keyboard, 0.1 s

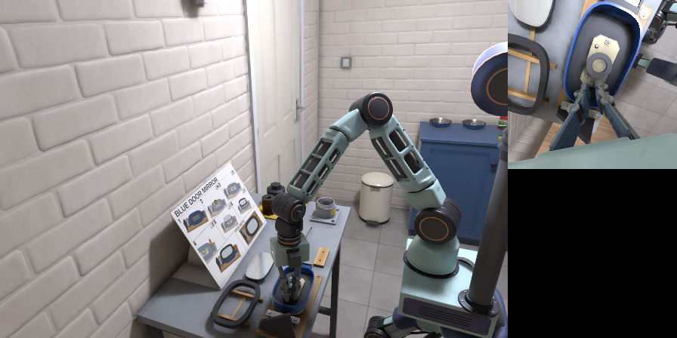R 63 731 777, 0 100 0, 98 0 21, 13. Base. Camera 1601, -2 40 92, 100 6 0

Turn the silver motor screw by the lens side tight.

> d2 q10
